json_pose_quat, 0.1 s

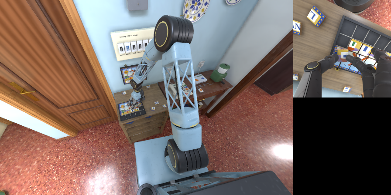R 611 159 76, 1 0 -100, -44 90 0, 21, tips 0 -23 176, 30 95 176, 0 21 178, -30 95 176. Camera 14 189 893, 61 -12 -78, -19 -98 0
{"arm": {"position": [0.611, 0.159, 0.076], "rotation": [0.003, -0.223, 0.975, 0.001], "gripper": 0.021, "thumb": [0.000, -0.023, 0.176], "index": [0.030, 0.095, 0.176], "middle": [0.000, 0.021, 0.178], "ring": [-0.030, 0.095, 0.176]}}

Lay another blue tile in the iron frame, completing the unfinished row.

{"arm": {"position": [0.581, 0.147, 0.067], "rotation": [-0.001, -0.099, 0.995, 0.003], "gripper": 0.006, "thumb": [0.000, -0.014, 0.173], "middle": [0.000, 0.008, 0.174], "ring": [-0.030, 0.095, 0.177]}}
